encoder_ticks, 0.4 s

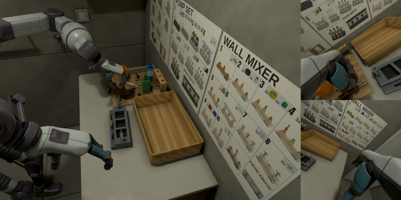R joints 61 61 -17 125 61 -99 38, 612 -353 1210, 1 0 -100, 100 0 1, 119, tips 21 -14 152, 30 130 154, 6 130 154. L joints 95 57 -84 118 45 -77 75, 689 218 1021, 0 0 -100, -99 -16 0, 19, tips 22 -38 153, 34 -78 154, 9 -78 155. Torso joints 514. Camera 765 -637 1711, 10 72 -69, 99 -11 2
2747,2737,1858,3466,2737,924,2484,119,21,-14,152,30,130,154,6,130,154,3125,2693,1089,3396,2565,1169,2901,19,22,-38,153,34,-78,154,9,-78,155,514

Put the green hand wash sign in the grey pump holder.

2748,2737,1857,3467,2737,923,2484,119,21,-14,152,30,130,154,6,130,155,3087,2691,1064,3377,2513,1208,2922,19,22,-39,154,34,-78,154,9,-77,155,514
